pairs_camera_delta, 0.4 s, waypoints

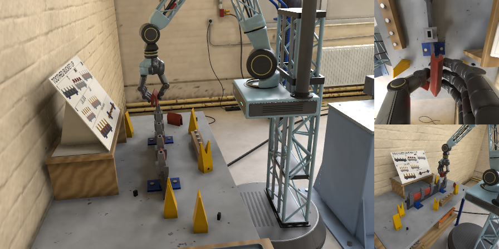R -151 -132 1518, 4 92 38, -100 3 3, 21, tips 0 -24 175, 30 20 178, 0 20 178, -30 20 178. Camera 660, -4 -93 -37

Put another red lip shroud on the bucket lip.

position x=+16 y=+49 z=-5 rotation rx=-0.8 ry=-5.4 rz=-2.7 grip=-15 thumb thumb_x=+0 thumb_y=+26 thumb_z=-12 index index_x=+0 index_y=-16 index_z=-6 middle middle_x=+0 middle_y=-14 middle_z=-6 ring ring_x=+0 ring_y=-15 ring_z=-5
